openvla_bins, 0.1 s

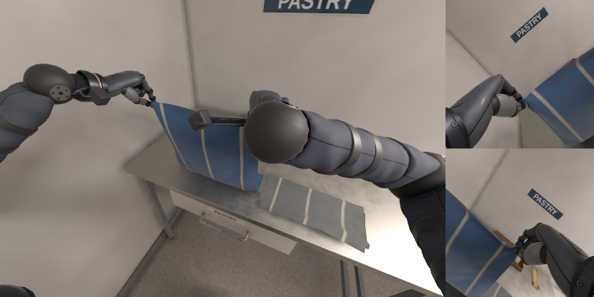R 80 -59 421, 9 31 95, 15 -94 29, 0, tips 18 50 121, 21 64 124, 5 50 126, -12 54 121, -27 56 109. L -214 -140 521, 28 35 89, -45 87 -20, 0, tips 16 -43 124, 17 -51 126, 6 -45 63, -10 -43 56, -22 -42 51. Base. Head 11 40. Camera 1451, 0 -77 -64

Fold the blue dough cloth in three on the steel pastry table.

128 128 128 128 128 128 0 128 128 128 128 128 128 128 128 128 128 128 128 128 128 128 128 128 128 128 128 128 0 128 128 128 128 128 128 128 128 128 128 128 128 128 128 128 128 128 128 128 128
